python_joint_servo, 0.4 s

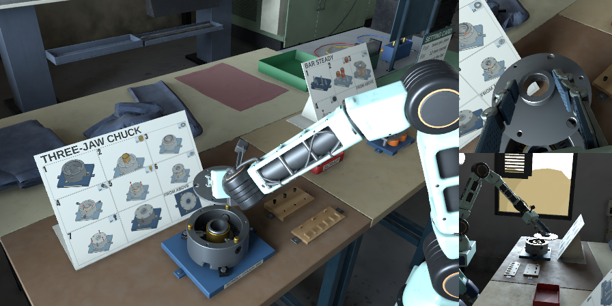R joints -25 17 2 116 -76 54 -57, 573 34 180, 62 -56 -55, -67 -74 0, 58. Torso joints 323. Camera 69 690 805, 50 -67 -55, -79 -61 3
arm.servo_j([-0.442, 0.300, 0.040, 2.033, -1.331, 0.947, -0.994])
arm.gripper.move(0.058)
torso.move(0.323)

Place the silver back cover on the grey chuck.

arm.servo_j([-0.522, 0.358, 0.083, 2.048, -1.323, 1.024, -0.877])
arm.gripper.move(0.043)
